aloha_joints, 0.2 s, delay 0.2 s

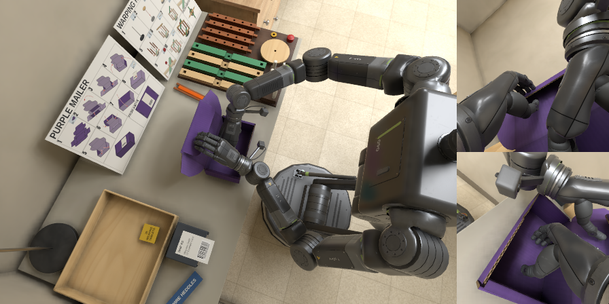R joints 56 22 -66 71 87 -64 -56, 490 -31 17, 1 0 -100, -2 100 0, 63, tips 16 8 124, 21 88 125, 4 83 125, -13 86 121, -27 87 110. L joints 21 12 -44 88 -93 -35 109, 580 31 141, 93 -14 -33, -32 6 -94, 28, tips 16 -38 121, 21 -81 125, 4 -82 125, -12 -81 122, -27 -82 109. Torso joints 322. Base. Camera 400 316 999, 9 -30 -95, -95 -30 0
[0.364, 0.208, -0.765, 1.532, -1.630, -0.613, 1.896, 0.29, 0.016, -0.038, 0.121, 0.021, -0.081, 0.125, 0.004, -0.082, 0.125, -0.012, -0.081, 0.122, -0.027, -0.082, 0.109, 0.983, 0.385, -1.145, 1.248, 1.510, -1.125, -0.977, 0.65, 0.016, 0.008, 0.124, 0.021, 0.088, 0.125, 0.004, 0.083, 0.125, -0.013, 0.086, 0.121, -0.027, 0.087, 0.110, 0.322, 0.000, 0.000, 0.000]

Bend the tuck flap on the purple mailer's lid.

[0.233, 0.220, -0.694, 1.804, -1.351, -0.577, 1.514, 0.32, 0.015, -0.034, 0.123, 0.021, -0.082, 0.125, 0.004, -0.078, 0.125, -0.012, -0.080, 0.121, -0.027, -0.084, 0.109, 0.963, 0.384, -1.149, 1.226, 1.511, -1.115, -1.005, 0.63, 0.015, 0.010, 0.125, 0.021, 0.085, 0.126, 0.004, 0.084, 0.126, -0.013, 0.086, 0.121, -0.028, 0.088, 0.110, 0.322, 0.000, 0.000, 0.000]
